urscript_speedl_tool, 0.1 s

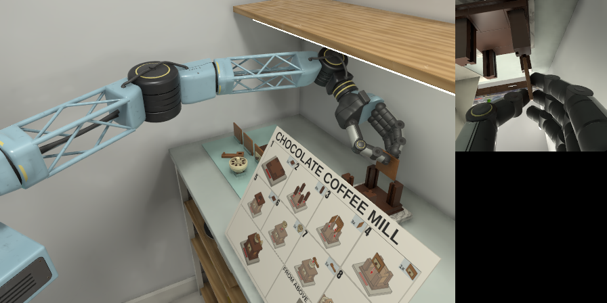R 349 483 724, 37 56 -74, 93 -21 31, 0, tips 0 -12 175, 30 6 178, 0 11 178, -30 3 176. Base. Camera 1438, -4 52 85, 100 8 0

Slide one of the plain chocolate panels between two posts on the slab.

speedl(in_tool([0.012, -0.001, 0.007, 0.00, 0.00, 0.00]), a=5)
rq_move(255)
set_thumb([0.000, 0.000, 0.000])
set_index([0.000, 0.000, 0.000])
set_middle([0.000, 0.000, 0.000])
set_ring([0.000, 0.000, 0.000])
set_base([0.000, 0.000, 0.00])
